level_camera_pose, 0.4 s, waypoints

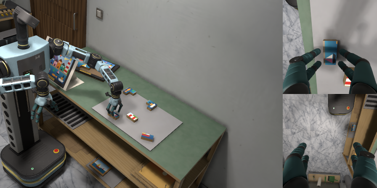R -380 1011 1082, 0 100 0, 56 0 83, 112, tips 19 -66 131, 19 66 131, -19 66 131, -19 -66 131. L -13 1244 1425, 0 100 0, 61 0 79, 44, tips 18 30 131, 19 -30 131, -19 -31 131, -19 30 131. Base. Camera 1301, 9 59 80, 99 -15 0
R405753520500600500556500583112t500500500i500500500m500500500r500500500 L497811606500600500561500579044t500500500i500500500m500500500r500500500 B500500500

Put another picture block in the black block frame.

L497816606500600500562500578045i500499500m500501500
